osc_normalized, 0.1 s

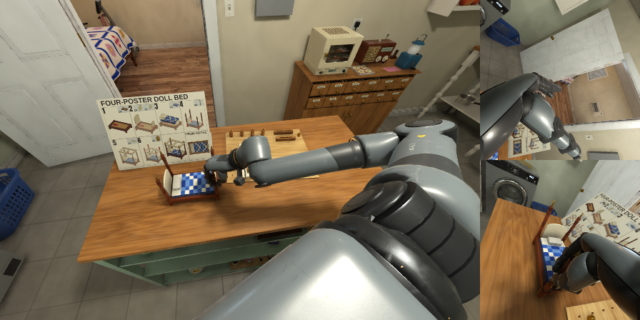R 458 -158 123, 2 19 -98, 84 52 11, 3, tips 17 37 123, 24 54 124, 6 59 124, -14 43 57. L 431 153 630, 67 -73 13, -71 -59 38, 96, tips 17 13 122, 29 -106 123, 6 -107 125, -18 -107 121. Base. Head -33 50. Camera 115 -42 660, 54 -35 -76, -54 -84 0

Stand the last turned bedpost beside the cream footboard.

[-0.002, -0.003, 0.000, 0.000, 0.000, 0.000, 1.00, 0.002, -0.011, 0.002, 0.000, 0.002, 0.007, 0.000, 0.014, 0.005, 0.000, 0.000, 0.000, 0.000, 0.000, 0.000, 0.000, 0.000, 0.000, -1.00, 0.000, 0.000, 0.000, 0.000, 0.000, 0.000, 0.000, 0.000, 0.000, 0.000, 0.000, 0.000, 0.000, 0.000, 0.000, 0.000, 0.000]
